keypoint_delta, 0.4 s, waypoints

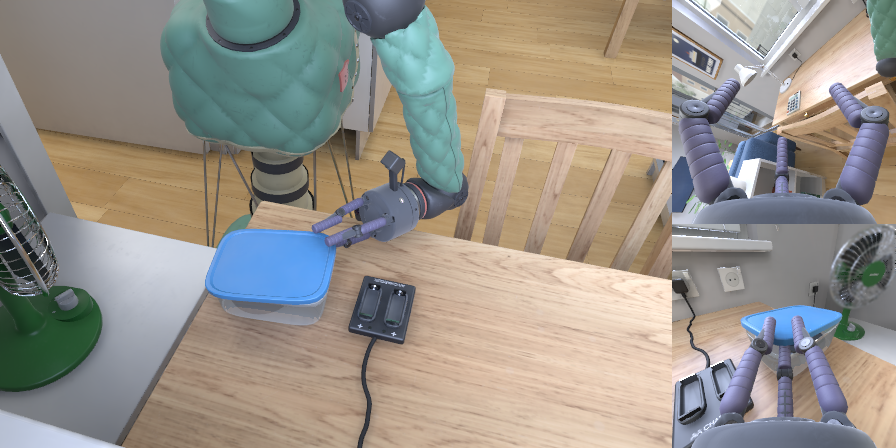R -12 545 526, -80 -12 -59, -47 -50 73, 23. L 370 270 917, 2 7 -100, -93 38 1, 102. Camera 631, 0 70 71, 100 0 0

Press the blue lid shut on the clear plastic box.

R507499533533500474523499466 L500500500500500500500500500
